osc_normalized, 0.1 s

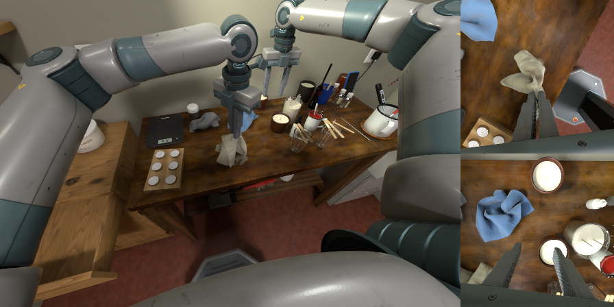R 698 -358 325, 0 0 -100, -14 -99 0, 60. L 493 -131 323, 0 -1 -100, -83 -55 0, 5. Base. Head -14 50. Camera 131 -22 676, 61 -16 -77, -25 -97 0

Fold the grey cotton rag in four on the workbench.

[0.000, 0.000, 0.000, 0.000, 0.000, 0.000, 0.07, -0.030, -0.008, -0.010, -0.001, -0.001, -0.104, 0.90, 0.000, 0.000, 0.000, 0.000, 0.000]
